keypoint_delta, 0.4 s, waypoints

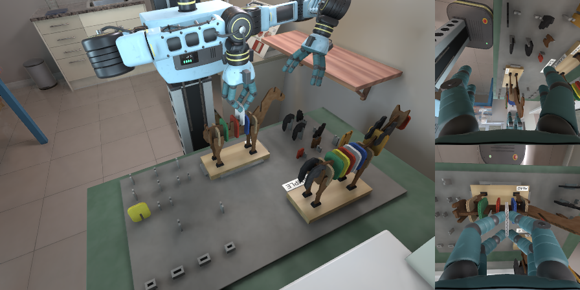R 41 374 576, 4 100 2, 91 -4 42, 0, tips 18 -8 130, 19 7 130, -19 6 130, -19 -8 130. L 275 383 757, -36 91 -22, 53 0 -85, 112, tips 19 66 131, 19 -66 131, -19 -66 131, -19 66 131. Base. Camera 1419, -5 68 73, 100 7 0

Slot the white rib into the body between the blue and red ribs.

R500513500501501500501501500t500526483i500459463m500460464r500541464 L500500500 B500500500
